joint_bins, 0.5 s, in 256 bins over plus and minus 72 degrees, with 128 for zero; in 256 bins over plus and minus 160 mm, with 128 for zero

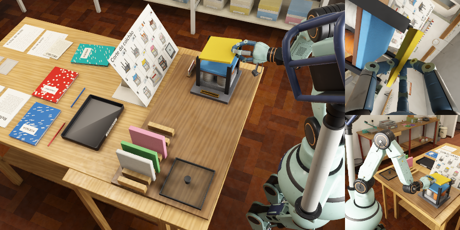R joints 45 15 137 -60 -71 24, 458 -191 244, 97 17 -19, 19 0 98, 8, tips 0 -18 146, 10 5 144, -5 5 146. Torso joints 276. Base. Camera -40 807 1257, 40 -44 -80, -79 -61 -6

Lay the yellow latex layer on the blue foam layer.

127 146 129 135 113 112 0 128 128 128 128 128 128 128 128 128 128 128 128 128
